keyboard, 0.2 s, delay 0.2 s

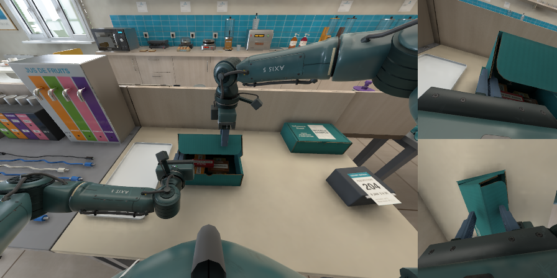R 51 312 382, 0 100 -1, -1 -1 -100, 53. L -104 383 377, -1 18 98, 100 -2 1, 2. Base. Head 0 40. Camera 501, 0 64 77, 100 0 0

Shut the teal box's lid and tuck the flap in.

R> f1 s1 x24 L> x1
